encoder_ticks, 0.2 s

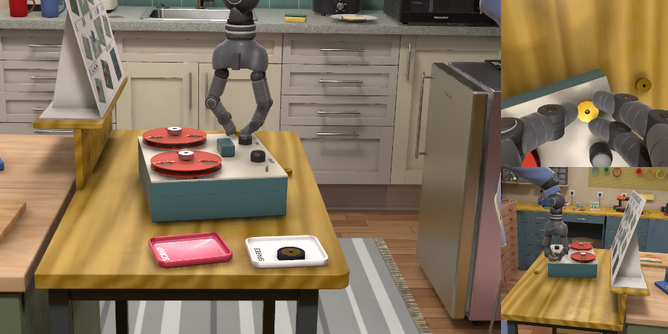R joints 136 29 -132 117 -58 27 -10, 680 -164 103, 0 0 -100, -100 -1 0, 12, tips 0 -18 176, 15 17 178, -15 15 178. Torso joints 548. Base. Camera 355 1443 512, 18 -94 -29, -98 -19 2
3591,2383,545,3379,1383,2359,1931,12,0,-18,176,15,17,178,-15,15,178,548,0,0,2048

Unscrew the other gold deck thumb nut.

3605,2373,519,3383,1413,2362,1655,0,0,-8,173,15,9,175,-15,8,175,550,0,0,2048
